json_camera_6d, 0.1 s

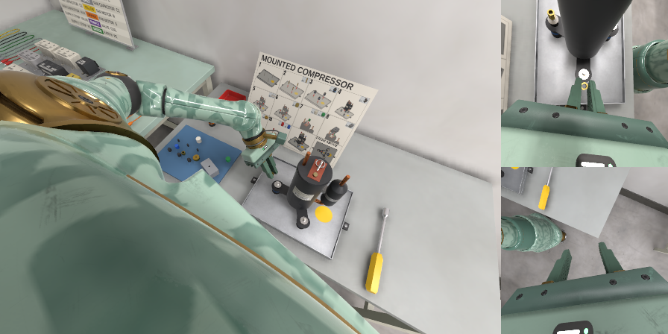R 564 353 197, -5 21 98, 99 -8 7, 52. L 69 18 637, 41 73 55, -65 65 -39, 12. Base. Head 44 59. Camera 665, 0 -51 -86
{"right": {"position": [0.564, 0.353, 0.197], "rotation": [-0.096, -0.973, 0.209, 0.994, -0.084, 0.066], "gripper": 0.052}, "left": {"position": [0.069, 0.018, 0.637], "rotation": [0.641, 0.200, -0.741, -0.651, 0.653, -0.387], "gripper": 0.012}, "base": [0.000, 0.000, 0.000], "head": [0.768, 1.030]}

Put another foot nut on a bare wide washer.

{"right": {"position": [0.563, 0.353, 0.197], "rotation": [-0.096, -0.973, 0.209, 0.994, -0.084, 0.066], "gripper": 0.052}, "left": {"position": [0.076, 0.026, 0.638], "rotation": [0.649, 0.191, -0.736, -0.639, 0.662, -0.392], "gripper": 0.000}, "base": [0.000, 0.000, -0.001], "head": [0.766, 1.029]}
